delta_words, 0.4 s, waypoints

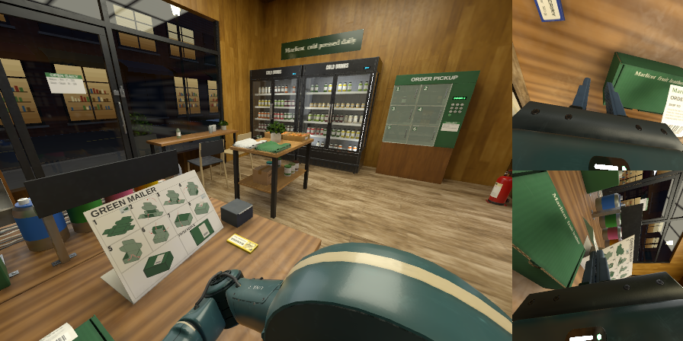R -330 386 187, -64 25 73, -20 -97 16, 0. L -498 409 87, 11 99 -7, 55 0 84, 27. Base. Head -57 20. Camera 561, 0 33 94, 100 0 0

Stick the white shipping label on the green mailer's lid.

R left 4 up 1 near 8 tipaway 0 open 1 L right 0 B500500500
